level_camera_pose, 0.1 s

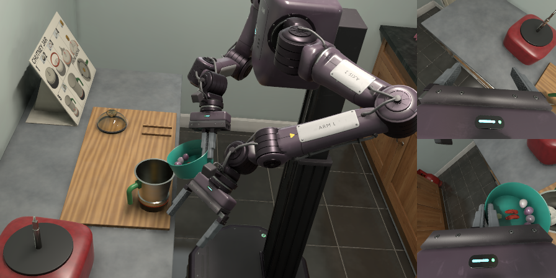R 87 890 1113, -1 67 -75, -89 33 31, 7. L 38 884 830, -55 71 -44, -62 0 79, 110. Base. Camera 1148, 6 60 80, 99 -10 0
R522722528499567425411533531007 L510721458445571456438500579110 B500500500

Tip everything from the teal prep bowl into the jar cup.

R517719525499562422422548539000
